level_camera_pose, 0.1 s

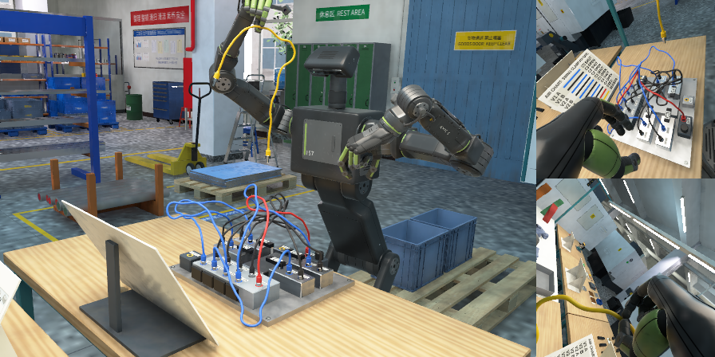R -25 -99 1402, -8 79 -60, 24 -57 -78, 0, tips 18 36 107, 19 51 108, 7 45 63, -10 43 56, -22 42 51. L 238 260 1210, 1 97 24, 100 0 -5, 34, tips 15 -23 124, 24 -71 125, 6 -71 125, -10 -41 66, -21 -39 60. Base. Camera 612, 1 23 97, 100 -3 0
R494475601492579440524443422000t500500500i500500500m500500500r500500500l500500500 L559565553501597524600500495034t500500500i500500500m500500500r500500500l500500500 B500500500

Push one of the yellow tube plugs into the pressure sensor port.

Rt501507496i501493496m500500501 L559565553501597524600501495033 B496452518
